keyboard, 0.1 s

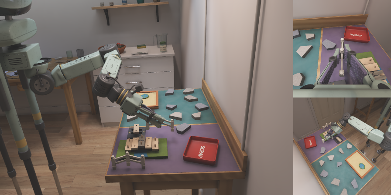R 15 438 792, 81 56 -17, -20 0 -98, 10. Base. Camera 517, -3 40 92, 100 7 0

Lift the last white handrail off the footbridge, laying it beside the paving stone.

> d5 f9 w4 e1 x10
